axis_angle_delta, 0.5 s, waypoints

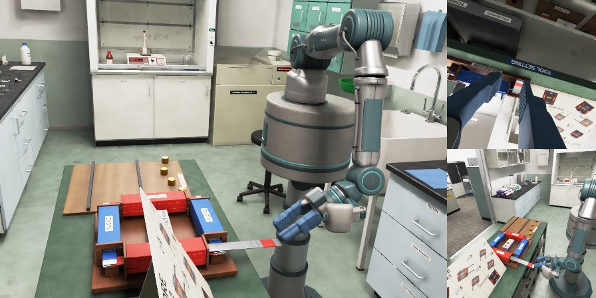R 91 603 952, 76 32 -57, -39 92 0, 37. Base. Camera 172 1477 1492, 9 -93 -35, -99 -12 6

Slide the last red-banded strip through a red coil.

position: 0.9 0.4 -0.7; rotation: -0.78 0.61 0.13 0.1; gripper: 0.2
base: 0.0 0.0 0.0
